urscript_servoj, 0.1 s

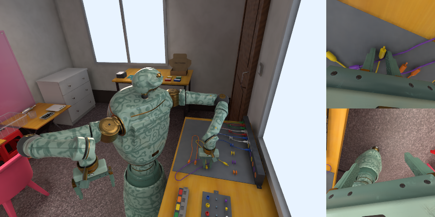R joints 72 109 -39 132 -111 124 -173, 298 -427 259, 0 1 -100, -36 -93 -1, 110. L joints 103 39 -114 115 103 -81 48, 440 163 16, -1 -1 -100, -79 -61 1, 26. Torso joints 232. Base. Camera 825 -556 860, -63 61 -48, 71 70 -5
servoj([1.2577, 1.8995, -0.6729, 2.3012, -1.9291, 2.1602, -3.0151]) # right
rq_move(0) # right
servoj([1.7945, 0.6867, -1.9869, 2.0117, 1.7975, -1.4110, 0.8429]) # left
rq_move(196) # left
set_torso([0.232])
set_base([0.000, 0.000, 0.0000])

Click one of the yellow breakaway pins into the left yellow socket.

servoj([1.2571, 1.8987, -0.6719, 2.3012, -1.9296, 2.1611, -3.0149]) # right
servoj([1.7935, 0.6859, -1.9875, 2.0089, 1.7974, -1.4095, 0.8490]) # left
rq_move(255) # left
set_base([0.000, 0.000, -0.0001])
